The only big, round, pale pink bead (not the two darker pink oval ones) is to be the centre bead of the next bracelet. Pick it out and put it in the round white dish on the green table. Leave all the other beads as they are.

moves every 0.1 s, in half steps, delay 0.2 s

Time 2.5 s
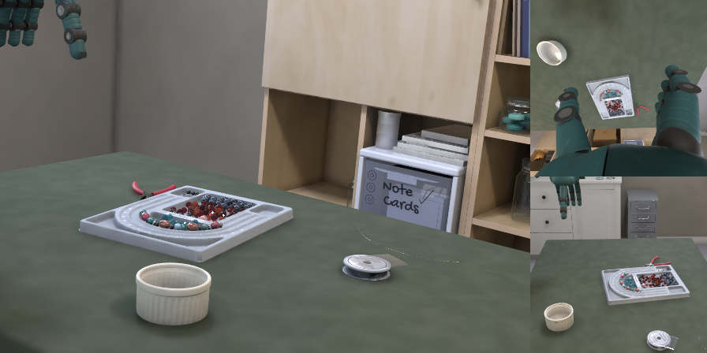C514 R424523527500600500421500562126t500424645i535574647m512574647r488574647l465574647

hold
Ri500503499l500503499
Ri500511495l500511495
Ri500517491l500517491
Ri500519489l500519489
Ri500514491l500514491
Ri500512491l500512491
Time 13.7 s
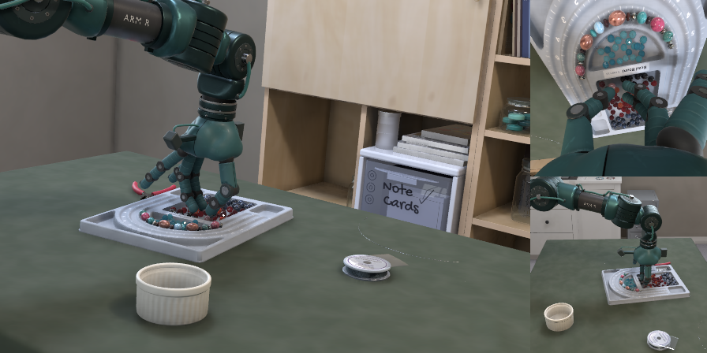C514 R479588574493600504419492559010t500485644i535603629m512513646r488513646l465603629

R500500502500498500500
R502498502500488498500t500500501
R506496501499476494500
R506496499497470495500
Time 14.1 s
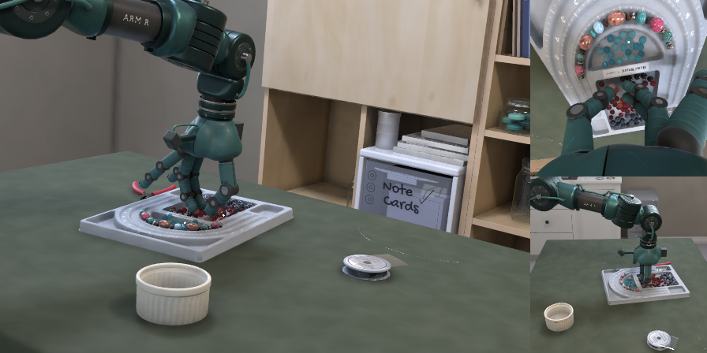C514 R479588574493600504417492556010t500485644i535603629m512513646r488513646l465603629

R508498498496468493500
R508502500496468493500
R506502501496470493500
R504504499497482496500
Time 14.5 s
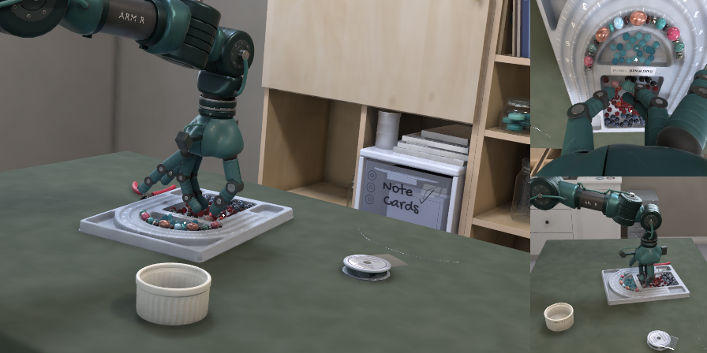C514 R481588574498600501407497536010t500485645i535603629m512513646r488513646l465603629

hold
hold
R500500500500500500500
hold
R498500500500498502500
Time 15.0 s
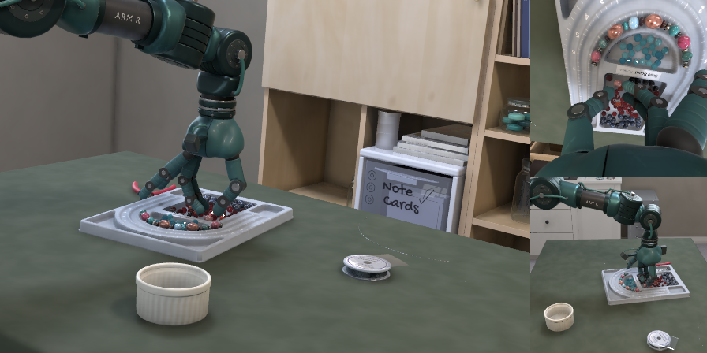C514 R481588574499600500404499529010t500485645i535603629m512513646r488513646l465603629

R496498499504496507500
R493498497504494511500
R493502495505494513500
R491504496502496510500
R495504495501498506500
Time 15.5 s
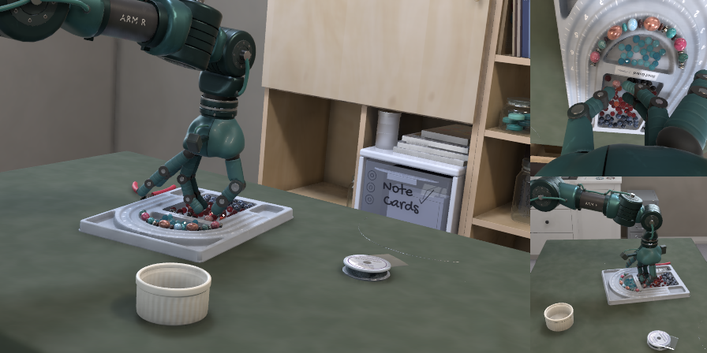C514 R480588574495600502404495526010t500485645i535603629m512513646r488513646l465603629

hold
R499504496
R496500501
Rt500500499
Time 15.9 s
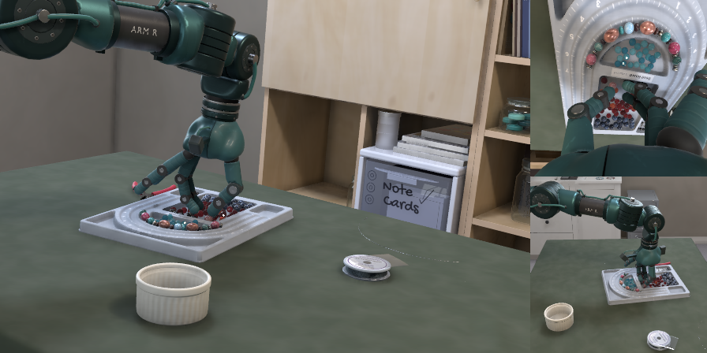C514 R479588573490599503403490524010t500485645i535603629m512513646r488513646l465603629

hold
R498502500
R496502501
R496500501
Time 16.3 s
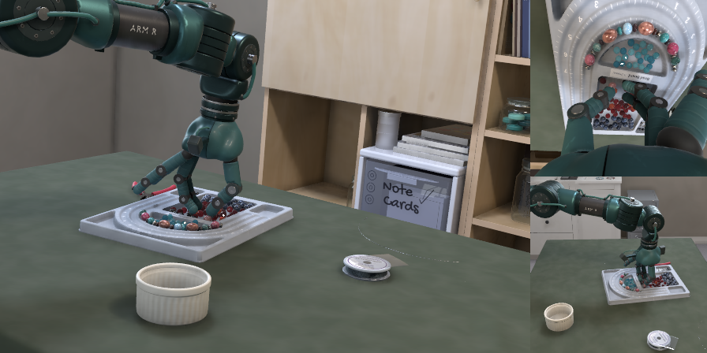C514 R479588573490599503403490524010t500485644i535603629m512513646r488513646l465603629

hold
hold
R502500502500502498500t500499501
R509498502498504492500
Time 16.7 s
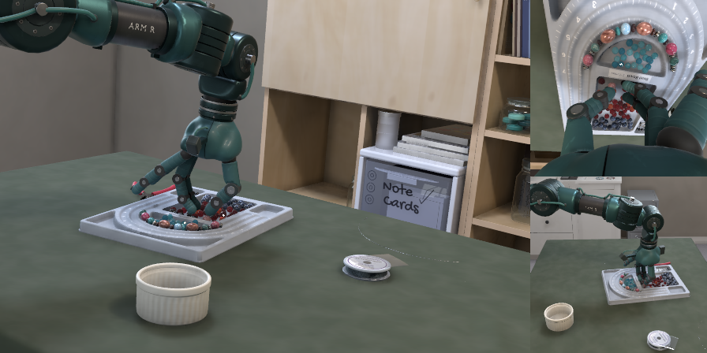C514 R478588573490599503403490524010t500485644i535603629m512513646r488513646l465603629

R513498504498504488500
R515500503497506486500
R511502502496504489500
Rt500501500
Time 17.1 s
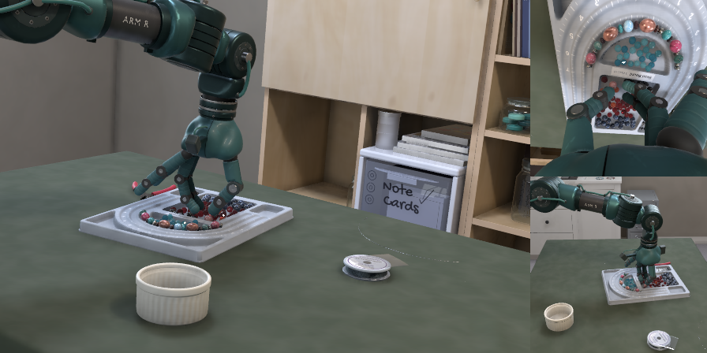C514 R480588574495600502404495526011t500484645i535603629m512513646r488513646l465603629

hold
hold
R500500500
hold
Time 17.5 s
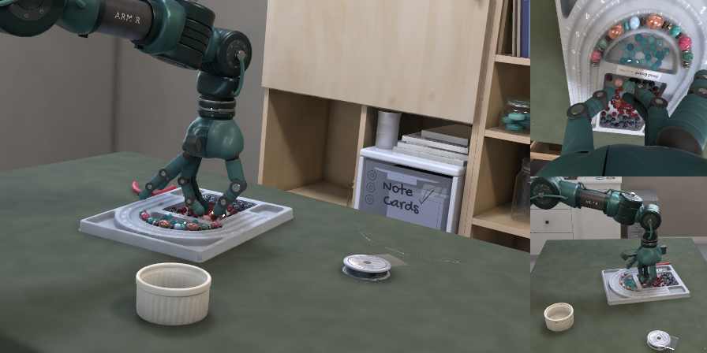C514 R481588574499600500404499528011t500484645i535603629m512513646r488513646l465603629

hold
hold
hold
hold
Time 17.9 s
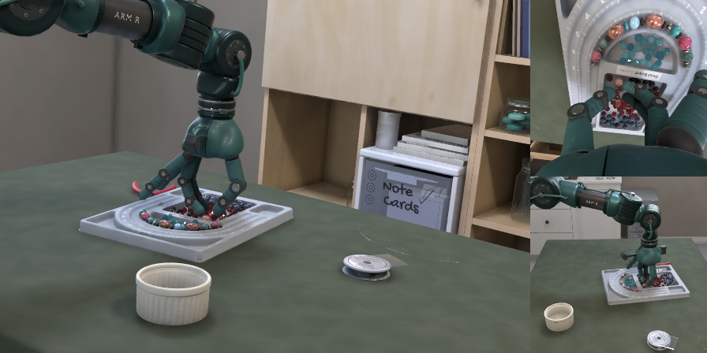C514 R481588574499600500404499528010t500485645i535603629m512513646r488513646l465603629

hold
hold
hold
hold
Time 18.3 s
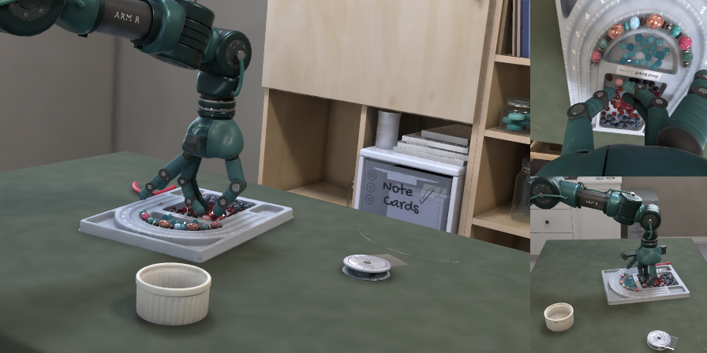C514 R481588574499600500404499528010t500485645i535603629m512513646r488513646l465603629

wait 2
R500502500500506500500
R500506498500514500500
R499508496500516500500
R500506498500510500500
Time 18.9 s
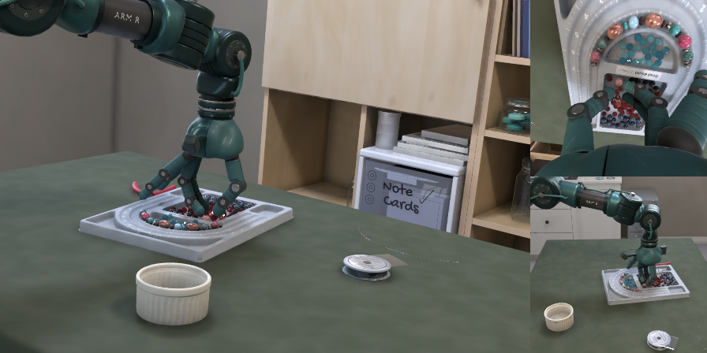C514 R481589574499600500405499531010t500485645i535603629m512513646r488513646l465603629

R498506498500506500500
R498506500500506500500
R498504500500506500500
R500504500500506500500
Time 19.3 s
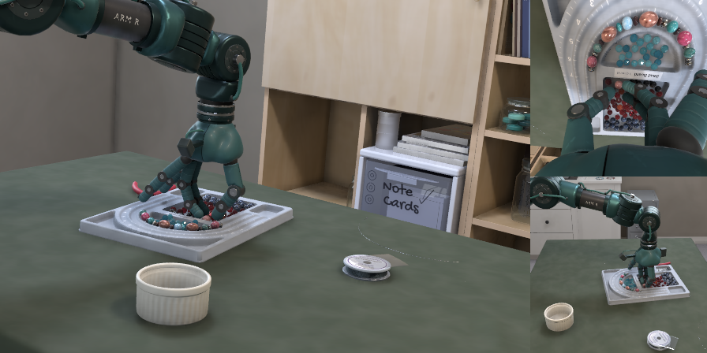C514 R481590573500600500408499538010t500485645i535603629m512513646r488513646l465603629

R500504500500506500500
R500502500500506500500
R500502500
R500502500500502500500
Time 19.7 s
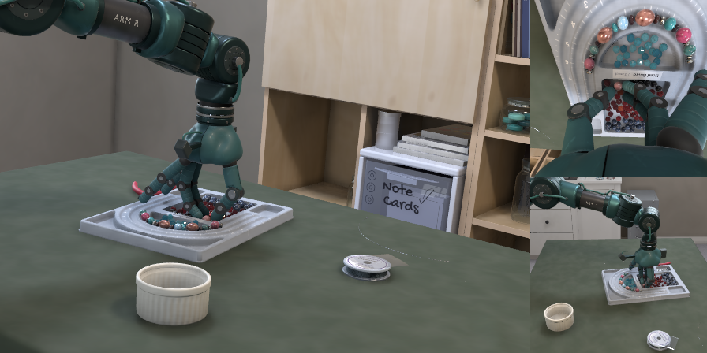C514 R481591573499600500409499542010t500485645i535603629m512513646r488513646l465603629

hold
hold
hold
hold
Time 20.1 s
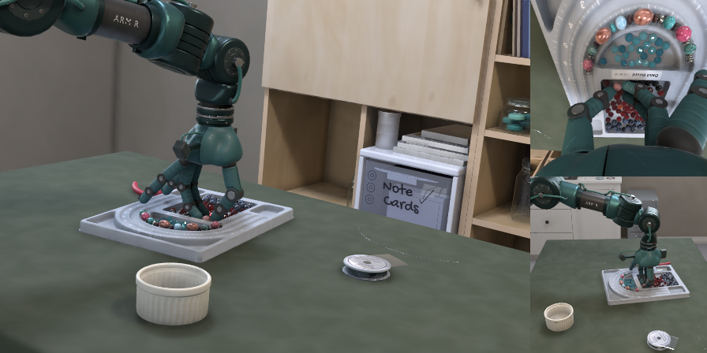C514 R481591573499600500410499543010t500485645i535603629m512513646r488513646l465603629

hold
hold
hold
hold
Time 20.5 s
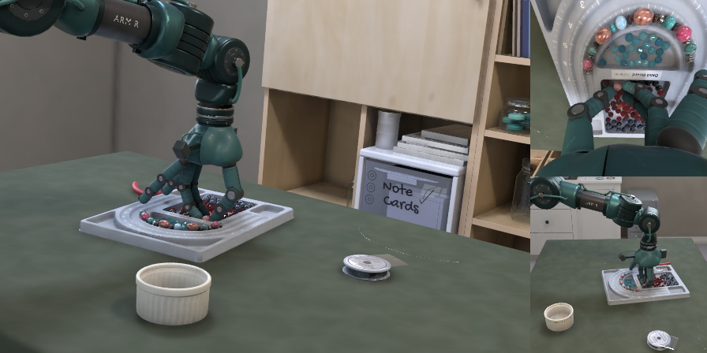C514 R481591573499600500410499543010t500485645i535603629m512513646r488513646l465603629

hold
hold
hold
hold
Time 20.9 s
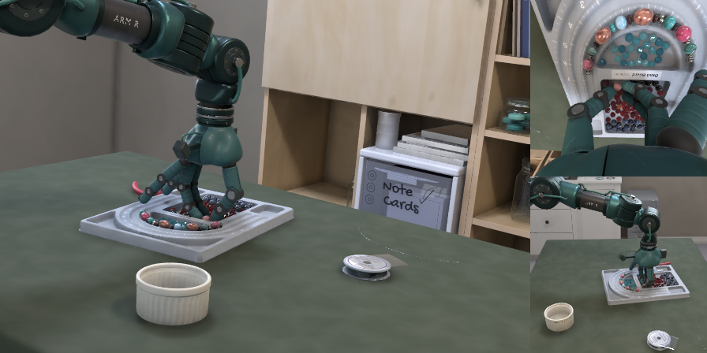C514 R481591573499600500410499543010t500485645i535603629m512513646r488513646l465603629

hold
hold
hold
hold
